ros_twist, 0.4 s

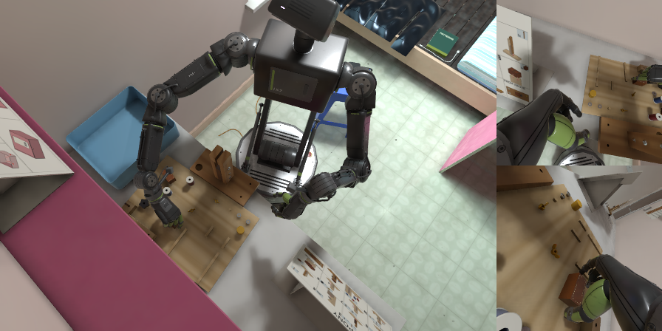R 636 -306 38, 33 -10 -94, 30 95 0, 48, tips 15 4 124, 15 90 126, 6 43 73, -10 40 63, -21 39 57. L 479 61 186, -26 -64 -72, -89 -13 43, 15, tips 15 -25 124, 15 -68 125, 7 -43 74, -10 -40 66, -21 -39 59. Base. Camera 772 49 1261, -34 -10 -93, -31 95 1

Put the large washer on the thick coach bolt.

right_twist: {linear: {x: -0.002, y: 0.002, z: 0.064}, angular: {x: 0.00, y: 0.00, z: 0.00}}
right_gripper: {position: 0.047}
right_thumb: {thumb_x: 0.000, thumb_y: 0.003, thumb_z: 0.000}
right_index: {index_x: 0.000, index_y: -0.002, index_z: 0.000}
right_middle: {middle_x: 0.000, middle_y: -0.001, middle_z: 0.002}
right_ring: {ring_x: 0.000, ring_y: 0.000, ring_z: 0.003}
right_little: {little_x: 0.000, little_y: 0.000, little_z: 0.000}
left_twist: {linear: {x: 0.000, y: 0.000, z: 0.000}, angular: {x: 0.00, y: 0.00, z: 0.00}}
left_gripper: {position: 0.014}
left_thumb: {thumb_x: 0.000, thumb_y: 0.000, thumb_z: 0.000}
left_index: {index_x: 0.000, index_y: 0.000, index_z: 0.000}
left_middle: {middle_x: 0.000, middle_y: 0.000, middle_z: 0.000}
left_ring: {ring_x: 0.000, ring_y: 0.000, ring_z: 0.000}
left_little: {little_x: 0.000, little_y: 0.000, little_z: 0.000}
cmd_vel: {linear: {x: 0.000, y: 0.000}, angular: {z: 0.000}}
